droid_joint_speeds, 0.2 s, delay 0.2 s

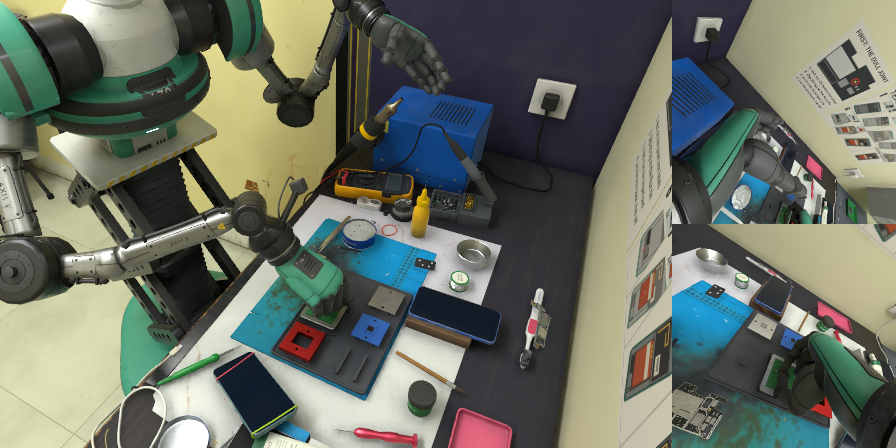R joints 45 23 -52 102 23 -72 46, 527 5 30, -3 15 -99, 98 21 0, 1, tips 18 34 106, 18 57 108, 6 44 66, -10 41 60, -22 40 54. L joints 11 27 36 143 51 -87 98, 458 314 329, 67 -70 -25, -60 -71 36, 96, tips 15 12 123, 21 -106 124, 4 -106 125, -13 -107 122, -28 -104 102. Torso joints 215. Camera 881 -373 660, -50 56 -66, 75 67 0

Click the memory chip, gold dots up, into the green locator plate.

[-0.01, 0.01, 0.00, -0.01, 0.00, 0.02, -0.01, 1.00, 0.000, 0.000, 0.000, 0.000, 0.000, 0.000, 0.000, 0.000, 0.000, 0.000, 0.000, 0.000, 0.000, 0.000, 0.000, 0.00, 0.00, -0.01, 0.00, -0.01, 0.00, 0.01, 0.00, 0.000, 0.000, 0.000, 0.000, 0.000, 0.000, 0.000, 0.000, 0.000, 0.000, 0.000, 0.000, 0.000, 0.000, 0.000, 0.000]
